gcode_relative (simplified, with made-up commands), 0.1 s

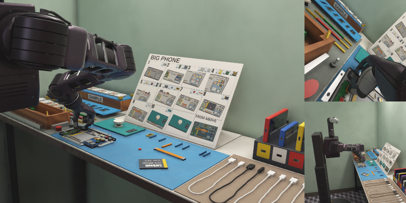R 427 189 5, 0 0 -100, 100 1 0, 8, tips 15 24 91, 15 52 92, 5 38 54, -9 35 48, -18 34 44. Base. Camera -247 -711 387, 74 63 -24, 65 -76 3

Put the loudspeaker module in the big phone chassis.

G91 G1 X0.0 Y0.0 Z0.0 A0.0 B0.0 C0.0 S7.0
M100 (thumb) 0.0 -2.5 1.0
M100 (index) -0.5 2.5 1.0
